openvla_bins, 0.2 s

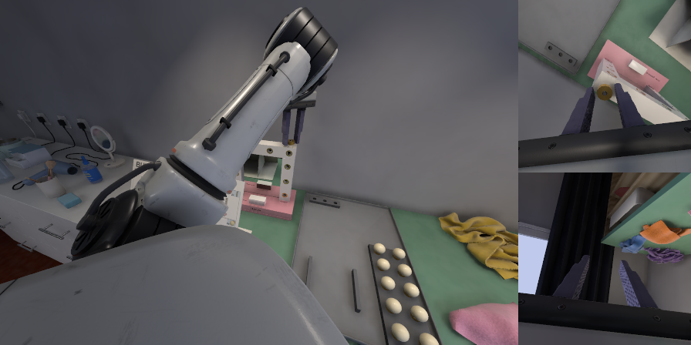R 545 376 33, 87 43 26, 2 -54 84, 56. L 115 -116 651, -1 84 54, -92 21 -34, 37. Base. Head 65 33. Camera 567, 0 -84 -55

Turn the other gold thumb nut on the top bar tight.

128 128 128 128 128 128 111 128 128 128 128 110 116 74 128 128 128 128 128
